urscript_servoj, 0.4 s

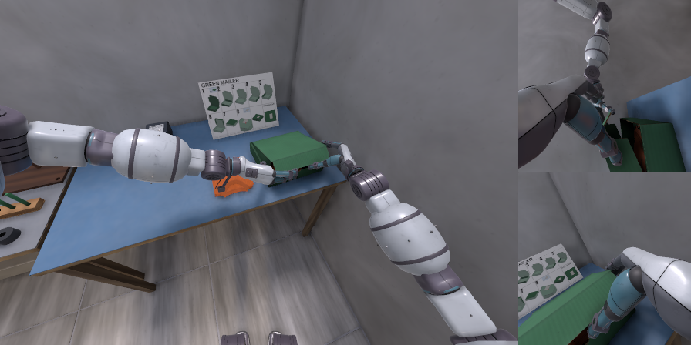R joints 23 38 -10 114 19 -34 81, 730 -261 924, 55 65 -52, 82 -54 19, 119, tips 20 -14 152, 29 130 153, 6 131 155. L joints 107 42 -120 111 53 17 -43, 633 -72 939, 65 -62 -45, 59 78 -22, 119, tips 22 14 152, 30 -129 154, 6 -130 154. Torso joints 494. Base. Head 0 50. Camera 184 0 1456, 64 0 -77, 0 -100 0
servoj([0.3966, 0.6652, -0.1803, 1.9848, 0.3393, -0.5880, 1.4110]) # right
rq_move(0) # right
set_thumb([0.020, -0.014, 0.152]) # right
set_index([0.029, 0.130, 0.153]) # right
set_middle([0.006, 0.131, 0.155]) # right
servoj([1.8683, 0.7295, -2.0981, 1.9317, 0.9172, 0.3016, -0.7581]) # left
rq_move(0) # left
set_thumb([0.022, 0.014, 0.152]) # left
set_index([0.030, -0.129, 0.154]) # left
set_middle([0.006, -0.130, 0.154]) # left
set_torso([0.494])
set_base([0.000, 0.000, 0.0000])
set_head([0.0011, 0.8745])

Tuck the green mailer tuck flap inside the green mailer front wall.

servoj([0.4058, 0.6995, -0.1972, 1.9750, 0.3900, -0.5679, 1.4045]) # right
rq_move(1) # right
set_thumb([0.019, -0.015, 0.152]) # right
set_index([0.030, 0.133, 0.152]) # right
set_middle([0.005, 0.131, 0.155]) # right
servoj([1.8739, 0.7284, -2.0996, 1.9314, 0.9164, 0.3018, -0.7524]) # left
set_thumb([0.021, 0.013, 0.152]) # left
